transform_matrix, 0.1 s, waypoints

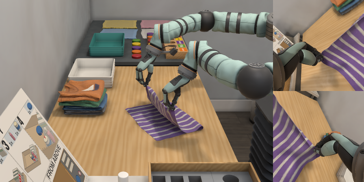R 633 -95 118, -11 -6 -99, 88 47 -12, 0, tips 16 40 103, 17 48 106, 4 43 104. L 546 117 119, -11 -4 -99, -93 -35 12, 0, tips 14 -42 101, 18 -45 105, 5 -42 103. Base. Camera 665 1244 662, 0 -92 -40, -100 -1 0
right matrix: -0.470 0.876 -0.105 0.633 0.883 0.467 -0.055 -0.095 0.001 -0.119 -0.993 0.118; gripper: 0.000; thumb: 0.016 0.040 0.103; index: 0.017 0.048 0.106; middle: 0.004 0.043 0.104
left matrix: 0.348 -0.931 -0.111 0.546 -0.938 -0.345 -0.040 0.117 -0.001 0.117 -0.993 0.119; gripper: 0.000; thumb: 0.014 -0.042 0.101; index: 0.018 -0.045 0.105; middle: 0.005 -0.042 0.103
base: 0.000 0.000 0.000

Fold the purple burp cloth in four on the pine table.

right matrix: -0.466 0.877 -0.119 0.663 0.885 0.461 -0.065 -0.082 -0.002 -0.136 -0.991 0.073; thumb: 0.017 0.067 0.085; index: 0.016 0.025 0.093; middle: 0.004 0.036 0.099
left matrix: 0.464 -0.869 -0.169 0.575 -0.886 -0.456 -0.089 0.130 0.000 0.191 -0.982 0.073; thumb: 0.018 -0.065 0.087; index: 0.016 -0.023 0.094; middle: 0.004 -0.035 0.099
base: 0.000 0.000 0.001
